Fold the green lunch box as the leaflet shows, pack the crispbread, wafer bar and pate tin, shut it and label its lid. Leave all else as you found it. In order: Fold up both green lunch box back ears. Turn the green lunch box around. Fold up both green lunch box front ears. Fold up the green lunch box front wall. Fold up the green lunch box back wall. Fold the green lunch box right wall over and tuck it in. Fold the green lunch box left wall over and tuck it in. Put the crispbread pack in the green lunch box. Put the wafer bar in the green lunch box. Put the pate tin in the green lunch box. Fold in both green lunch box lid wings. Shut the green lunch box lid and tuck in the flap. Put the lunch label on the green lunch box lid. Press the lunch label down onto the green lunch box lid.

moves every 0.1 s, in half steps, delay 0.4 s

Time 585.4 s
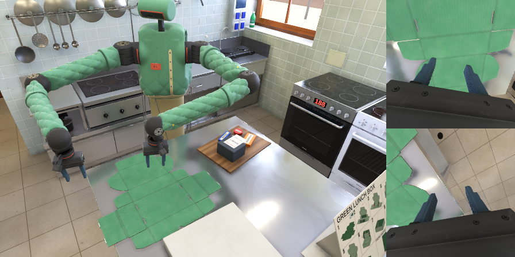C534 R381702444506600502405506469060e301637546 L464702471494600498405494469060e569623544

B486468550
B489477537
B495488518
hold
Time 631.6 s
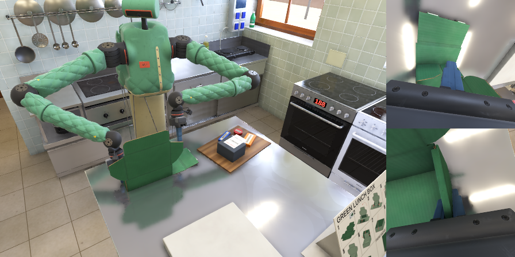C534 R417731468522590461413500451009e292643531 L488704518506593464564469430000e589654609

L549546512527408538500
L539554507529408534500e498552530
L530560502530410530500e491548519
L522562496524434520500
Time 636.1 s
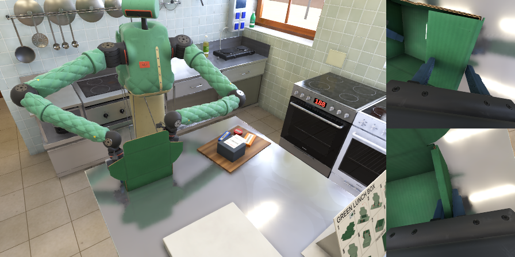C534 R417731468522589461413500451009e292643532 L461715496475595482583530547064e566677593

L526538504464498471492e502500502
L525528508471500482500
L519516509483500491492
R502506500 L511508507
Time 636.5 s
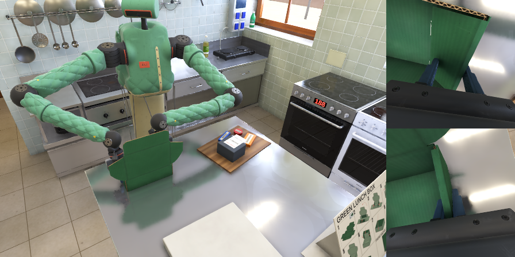C534 R417731468522590461413500451009e292643531 L464723496512596475587502549048e559670584

L506504506500500498492
L504504504
L506504504502500498492
hold
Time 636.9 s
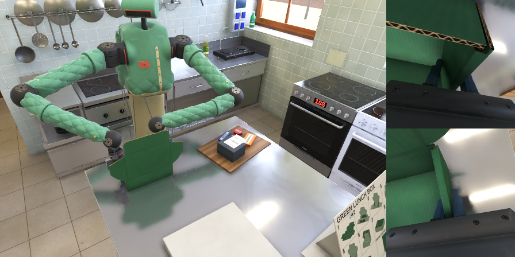C534 R417731468522589461413500451009e292643531 L467728497523588459587501549034e562670586

hold
hold
L508504503504498498492
hold
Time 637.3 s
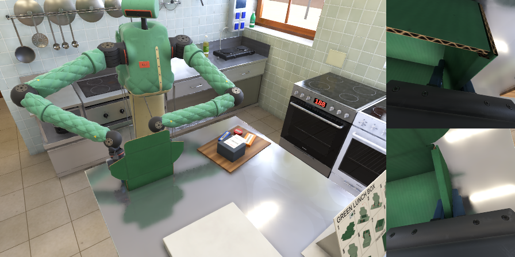C534 R418731469522589461413500450009e292643531 L467728497522588458587501549025e562670586

hold
hold
L506502504502500498490
L506498504502500498490
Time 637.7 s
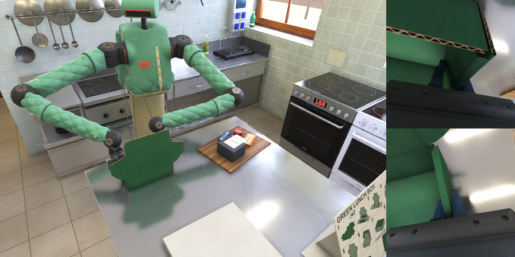C534 R418731469522589461413500450009e292643531 L467728497522588458587502549023e562670587

L504496502502500496491
L502494502502500496492
L500494502502500498493
L498494504502500498494
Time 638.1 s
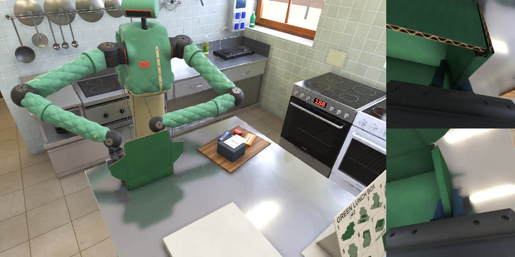C534 R417731468522589461413500451009e292643531 L468728497522588458587502549017e562670587

L498496504502500498494
L498496502502500500495
L498496502500500502495
hold
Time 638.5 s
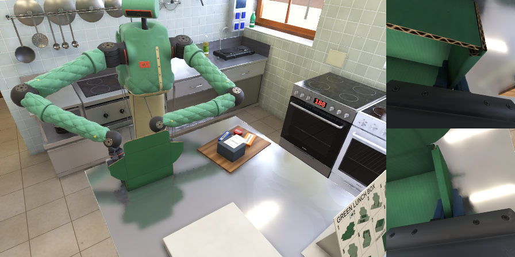C534 R417731468522589461413500451009e292643531 L468727497523588458587501549011e562670587

L498500502500500502504
L498516502
L500532504
L500542504500502500500e490520501
L500546502500502500504e492518501
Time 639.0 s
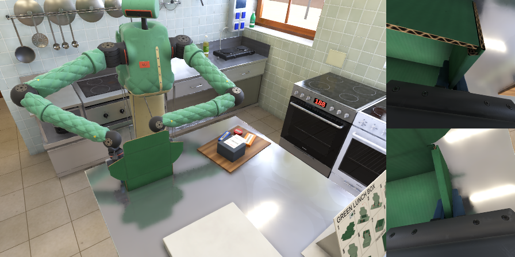C534 R417731468522589461413500451009e291643532 L468727497524588459587500549009e562670586

L500542502
L502542500
L502542500
L504542498
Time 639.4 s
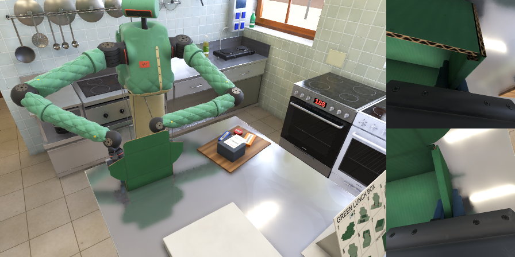C534 R417731468522589461413500451009e292643531 L468730497523588459587500549010e561671586

L504542498
L504538498
L504522498
L504508498
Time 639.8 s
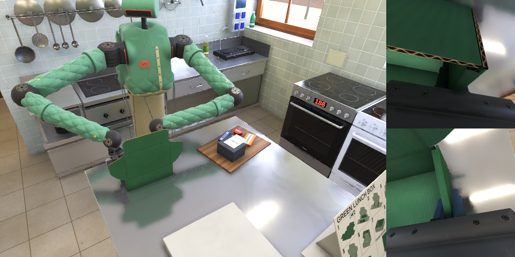C534 R417731468522589461413500451009e292643531 L468731497522590462587500549010e561672586

L504504498
hold
hold
R500506500496500498517 L502504500494500496517
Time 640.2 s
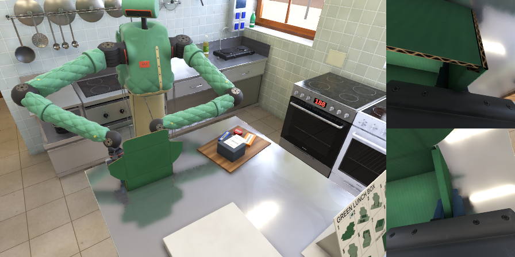C534 R417731468522589461413500451009e292643531 L468731497522590462587500549009e561672587

hold
hold
hold
R500506502 L502504502
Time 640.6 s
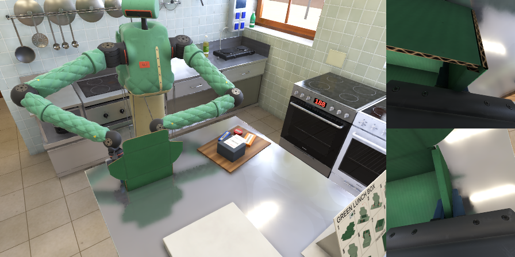C534 R417731468522589461413500451009e292643531 L468731497522590462587500549009e562672587

R498496506 L498494506
R493480515 L495478514
R486446529e479480514 L486446529e501478492
R479412542e467466520 L479414542e505464490
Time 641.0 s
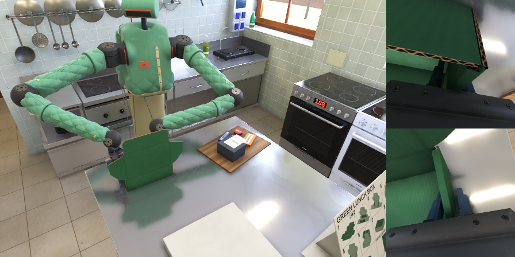C534 R417731468522589460413500451026e292643532 L468731497522589461587500549026e562671587

R477398548e466464525 L475400548e501462486
R477410542500496500510e468472524 L485410547e505468492
R473434512504474500500e470476524 L523430538504506500500e527466510
R466452480510450501500e472478524 L562446532510514497500
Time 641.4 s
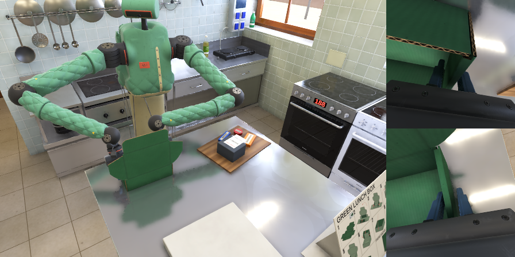C534 R414721472523589459413500451026e286639535 L465721501523588459587500549026e563667586

R463462465512438499500e474480522 L591468532514520497540
R463462465510436495500 L597484535516522497540
R459460467506436494500 L601498541518524497540
R463458467503436492500 L597498541518526499540e567478571
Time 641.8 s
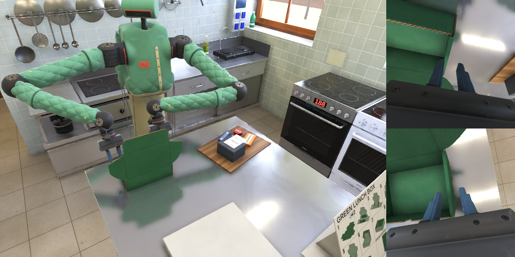C534 R409708477527589464419501441036e280634540 L467707509522589460589499546026e566661586

R467458462503436488500 L601500541518528499520e566474575
R477458454501432484500 L609500542520530499500e564474580
R496460444498430478500 L614504546520532499500e562478586
R518464439496428474500 L622502547520532499500
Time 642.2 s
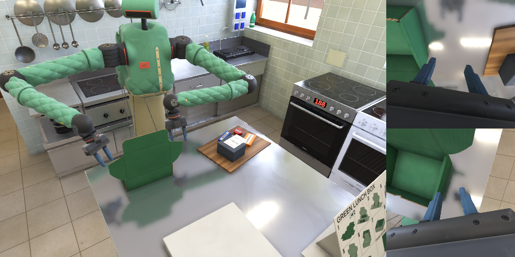C534 R400699468543589488458508409036e273630546 L489705517517593468596492528079e585654603

R540468439496426468500 L626500549520534501500
R550476446494432466500 L628500551520536503500
R547482458494446468500 L630500551518536503500e543478593
R532486474494464478500 L628500551518536503500e536478588
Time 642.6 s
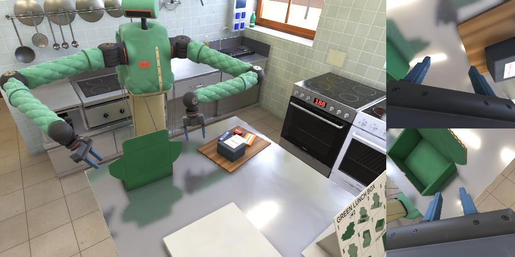C534 R398691456556582513508510401036e280632540 L512705526512597478599488504080e600648623

R513490491497482488500 L626496553518538505500e530480582
L626498553517536507500e524486576
R498498504 L630498553514534505500e519488573
L630500549512526505500e515492565
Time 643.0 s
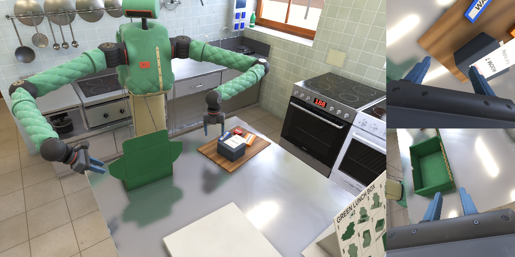C534 R406688447562571533545503411036e292637530 L535706535507599488598491481080e608645640

L630504547e513494567
L621520543502504500500e508502560
L603552537e505510548
L574576529
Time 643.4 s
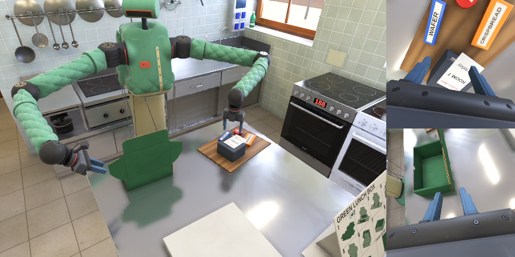C534 R408687446563569536549500413036e296639528 L565706547500600499589500455080e615639664

L539576515
L510556505
L498528500
hold
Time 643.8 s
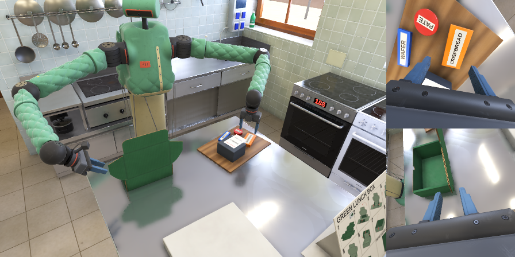C534 R408687446563569536549500413036e296639528 L586715554499600500588500453080e616640677

hold
hold
hold
hold
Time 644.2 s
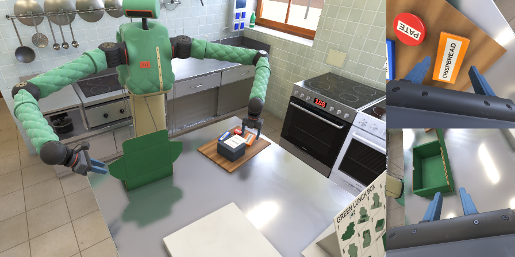C534 R408688446563569536549500413036e296639528 L588723555500600500588500453080e616643677

R498498502
R496498502 L498498502
hold
R498496502 L498496502
hold
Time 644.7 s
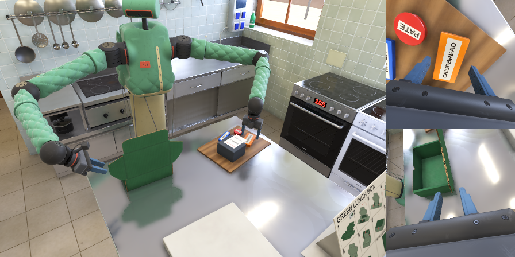C534 R408687446563569536549500413036e296639528 L588723555500600500588500453080e616643677

L498498502
L496512502500502500500
L492528505500506500500
L494534504
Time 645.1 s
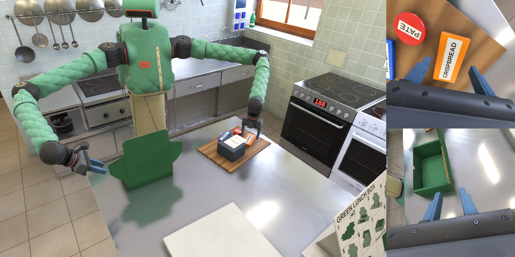C534 R407687446563569536549500413036e296639528 L588723555500600500588500453080e616643677

L498530504500502500484
L500520502
L498508502
L498500502
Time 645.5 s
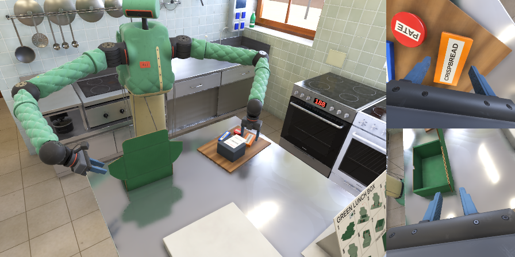C534 R407687446563569536549500413036e296639528 L587728555500600500587500451080e616645676

hold
L500498502500500500490
hold
hold
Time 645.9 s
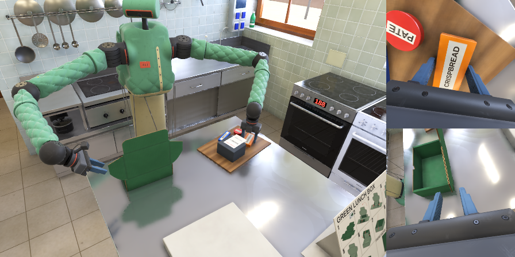C534 R407687446563569536549500413036e296639528 L587731555500600500587500451064e615646675

hold
L500470502498500500497
L498440502e501480492
L490398499500500500500
L473378492502498500500
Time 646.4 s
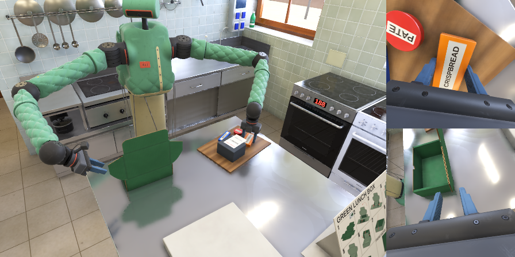C534 R407687446563569536549500413036e296639528 L587731555500600500587500451057e615646675

L434392477500488500500
L395434462500478500500e490494417
L368472451500472500500e484504395
L362488446500470500500
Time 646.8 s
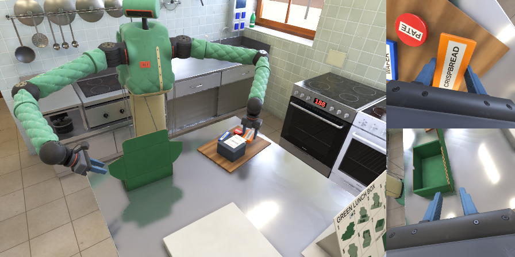C534 R407687446563569536549500413036e296639528 L586717555500600500587500451057e616640676

L364498450500470500500
L364498452500470500500
L360498452500470502500e457522375
L360498450500468502500e448516369
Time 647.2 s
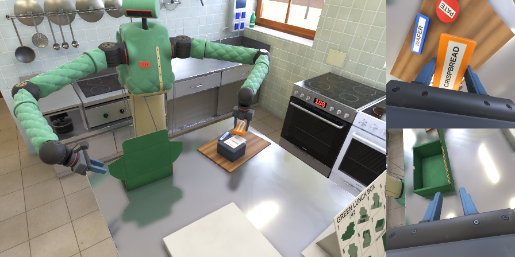C534 R407688446563569536549500413036e296639528 L564705546500600500594500465057e614640660

L362498450500468500500
L364498450500470500500
L366498450498470500500e429520379
L366498450498470502500e421520381
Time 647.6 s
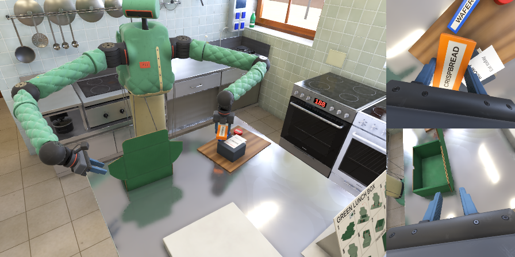C534 R407687446563569536549500413036e296639528 L536705535500600500599500486057e606643636

L370498447500470502500e415522386
L370498443500470500500e405518385
L369498435498470500500
L373496431498470500500
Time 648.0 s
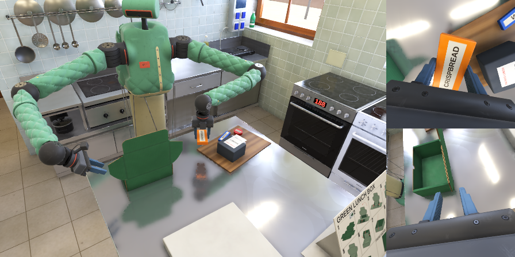C534 R407688446563569536549500413036e296639528 L511705525500600500600500506057e597646618

L377498431498470500500e387518402
L373498429500470500500e377512403
L375496429498478500500e373510411
L375498429498486502500e370510419
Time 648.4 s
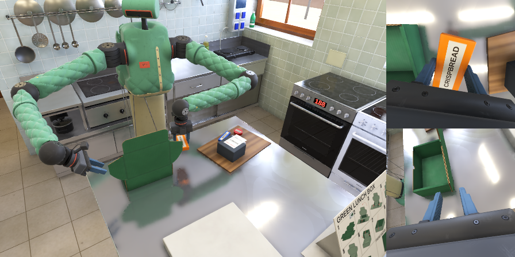C534 R407688446563569536549500413036e296639528 L480705510500600500595500530057e574649590

L375498429498492502500e364506426
L381500432e361504432
L404510445e380506449
L433518461e407514467
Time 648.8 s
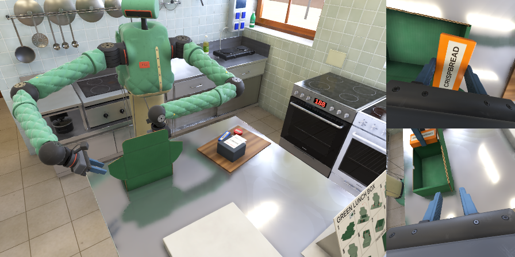C534 R407688446563569536549500413036e296638528 L454706495501600501588499547057e550651572

L468514480
hold
hold
hold
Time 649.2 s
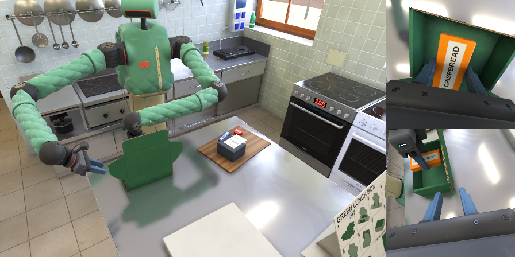C534 R407688446563569536549500413036e296638528 L431708481500600501587499549057e528651562

hold
hold
L498526502
L500558504
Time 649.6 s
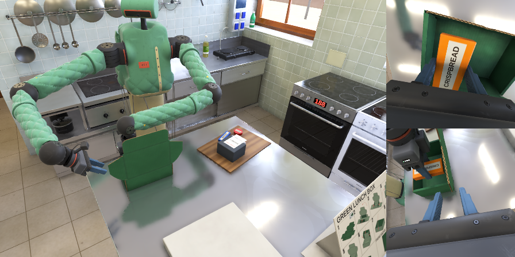C534 R407687446563569536549500413036e296638528 L428709480500600500587500549057e526651561

L500582506
L502582504e474546502
L502568504e474536500
L502548504
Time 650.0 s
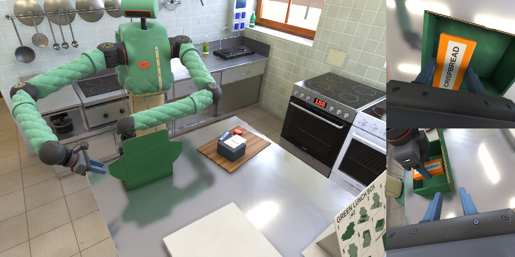C534 R407688446563569536549500413036e295638528 L428711479500600500587500549057e526652561

L500530504
L500514502500500500513
L502504502
hold
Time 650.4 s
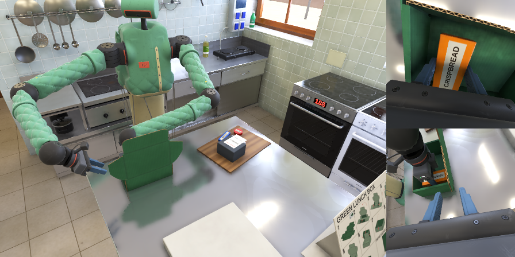C534 R407688446563569536549500413036e296638528 L428729480500600500587500549057e524662563

hold
hold
hold
hold
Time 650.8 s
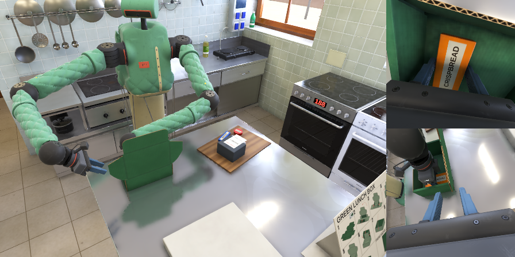C534 R407687446563569536549500413036e296638528 L428733480500600500587500549070e524663563

hold
L500496506
hold
L502496504
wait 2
L500468502
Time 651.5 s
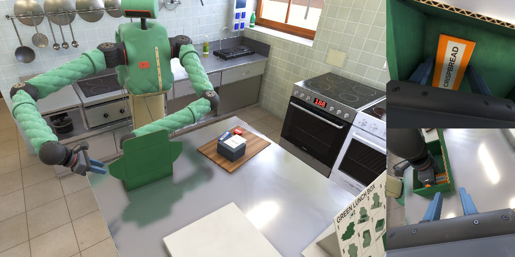C534 R407688446563569536549500413036e296638528 L428732480500600500587500549070e524663563

L500436502
L502394504e497452486
L507372508500502500500e503438486
L530374522500510500500e528442498
L559392542500518500497e557456514
L591436562500528500500e589474534
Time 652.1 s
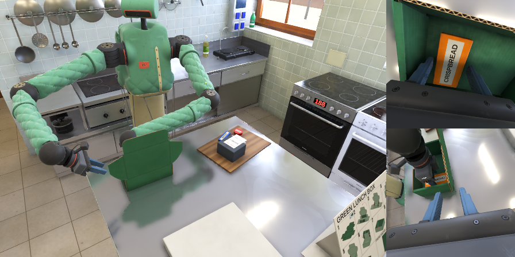C534 R407688446563569536549500413036e296638528 L428724480500600500587500549070e525658562

L610478574500534500500
L620500581502538500497
L618506582502540500500
L618506582502540500497e601506571
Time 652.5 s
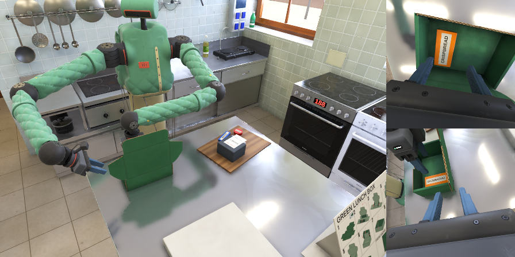C534 R407687446563569536549500413036e296638528 L436701485500600500591500541067e539647566

L618506584502540500500e602500579
L618506582500538500497e596500583
L618508582500538500500e593502590
L620508581502540500496e589496594
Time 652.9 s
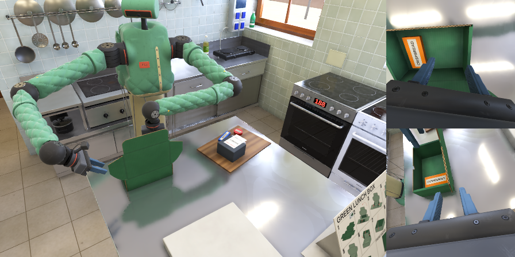C534 R407687446563569536549500413036e296639528 L460701501500600499599500515061e564647581

L620504583502540500500
L618504582502538500500
L616504580500538500500
L620504581500540500500e566492613
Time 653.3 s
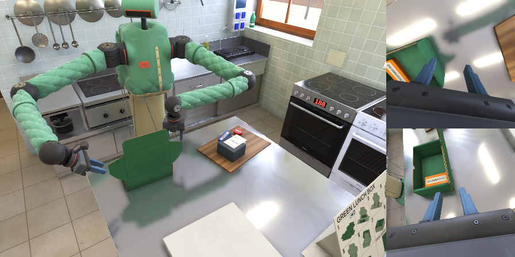C534 R407687446563569536549500413036e295639528 L483702518500600499599500487054e585646601

L618504582500538498500e561488616
L618504582502530498500e555486618
L616506580502518500500e547488619
L620506581500510500500
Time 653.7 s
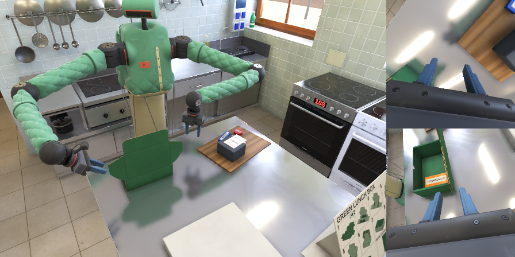C534 R407687446563569536549500413036e296639528 L508703534499600499592500460054e602644626

L616514580500504500500
L599544567
L578576554
L545584533e502520532
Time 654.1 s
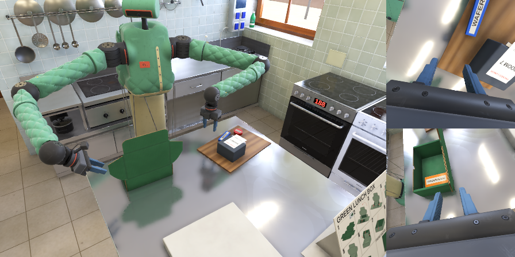C534 R407687446563569536549500413036e296639528 L529705549500600500583500444054e610641646

L519568513
L502536500
hold
hold
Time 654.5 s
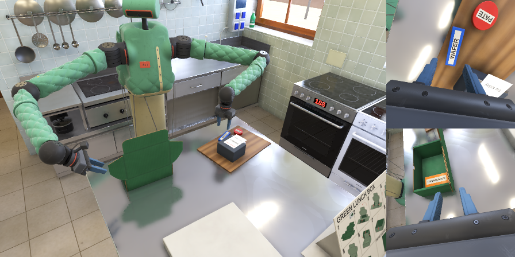C534 R407687446563569535549500413036e296639528 L551716564500600500582500443054e615643672

hold
hold
L500498502
hold
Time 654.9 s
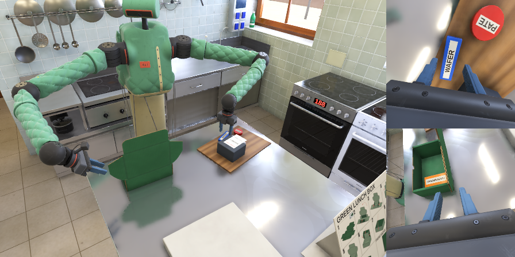C534 R408688446563569536549500413036e296639528 L552723564500600500582500443054e615644672

L500500500
hold
hold
hold
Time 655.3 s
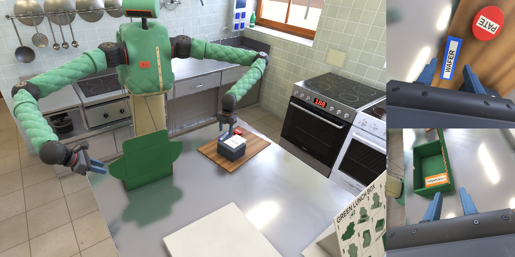C534 R407687446563569536549500413036e296639528 L552723564500600500582500443054e615644672

L496514502500498500500
L494532502500496500500
L494536502
L498530504500498500484
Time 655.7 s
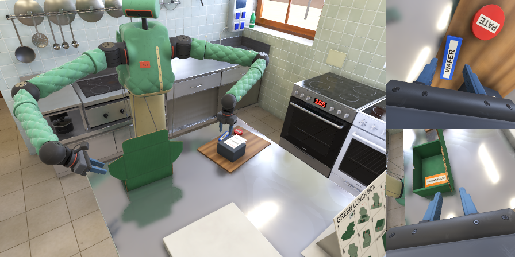C534 R407688446563569536549500413036e296639528 L552723564500600500582500443054e615644672

L500518502
L500508502
hold
hold
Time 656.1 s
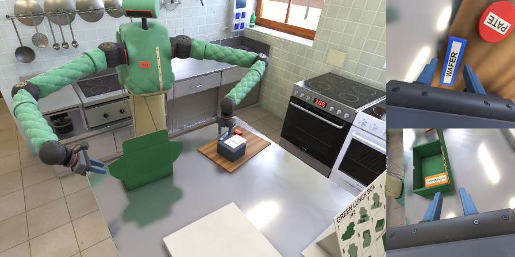C534 R407688446563569536549500413036e296639528 L551729564500600500583500444054e615647670

L500498504500500500491
hold
L502498502500500500496
hold
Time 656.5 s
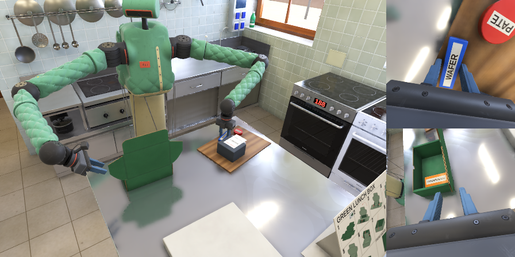C534 R407687446563569536549500413036e296639528 L551731564500600500583500445038e615648670

L500498502
hold
hold
L500472502
